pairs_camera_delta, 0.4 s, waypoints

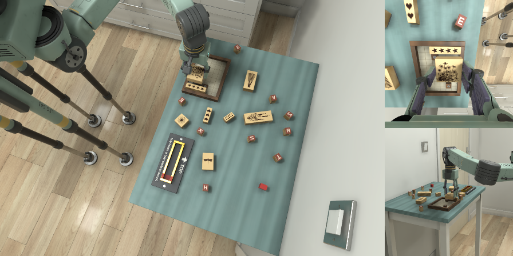R 14 -198 860, 6 30 95, -95 -28 15, 55. Base. Camera 832, -6 -30 -95

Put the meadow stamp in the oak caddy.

position x=+0 y=+1 z=+4 grip=-9
